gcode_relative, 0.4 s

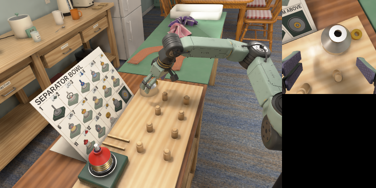R 725 -192 100, 41 -16 -90, -37 -93 0, 110. Base. Camera 418 532 648, 37 -70 -61, -91 -40 -9

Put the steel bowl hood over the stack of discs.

G91 G1 X1.2 Y-16.9 Z-1.6 A-0.1 B-0.2 C-1.0 S110.3
